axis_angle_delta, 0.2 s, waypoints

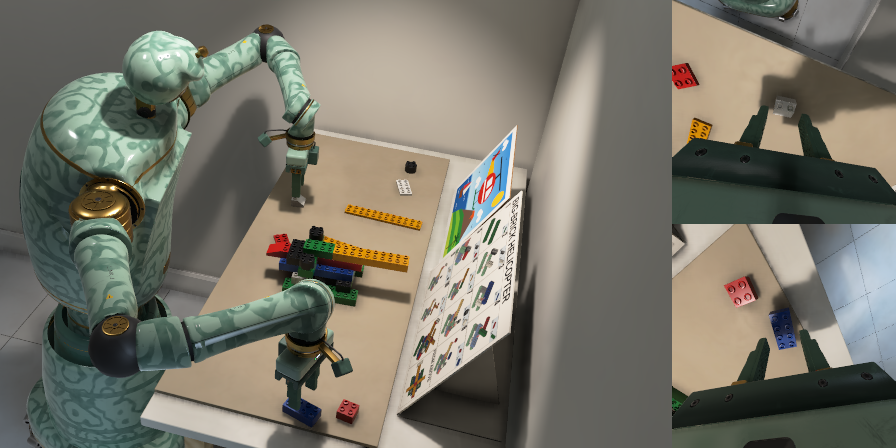R 520 -423 68, 1 0 -100, -45 -89 0, 43. L 437 222 61, 0 0 -100, 5 100 0, 43. Base. Camera 569 -1273 1084, -2 80 -60, 99 7 7

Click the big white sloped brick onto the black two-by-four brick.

right position: 0.0 0.0 0.0
left position: 0.1 0.1 -1.8; rotation: -0.09 -0.03 -1.00 0.5
